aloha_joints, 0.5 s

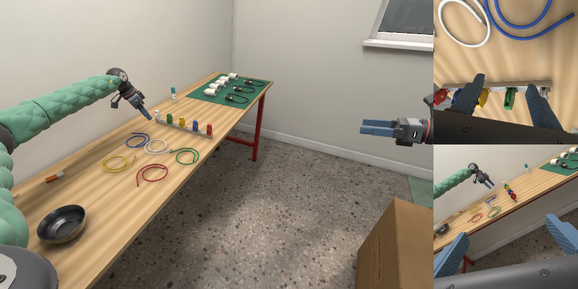R joints 51 36 -38 94 -64 59 -38, 860 -89 1065, 10 97 -20, 96 -15 -24, 110. L joints 62 72 -59 69 -79 75 143, 817 778 910, 30 -30 -90, 49 86 -12, 60. Torso joints 629. Camera 141 45 1405, 72 38 -58, 46 -89 0
[1.082, 1.261, -1.025, 1.196, -1.385, 1.306, 2.503, 0.54, 0.892, 0.628, -0.657, 1.643, -1.123, 1.034, -0.659, 1.00, 0.629]

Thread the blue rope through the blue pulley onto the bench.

[1.139, 1.225, -1.075, 1.181, -1.531, 1.419, 2.421, 0.54, 0.892, 0.628, -0.657, 1.645, -1.123, 1.033, -0.658, 1.00, 0.630]
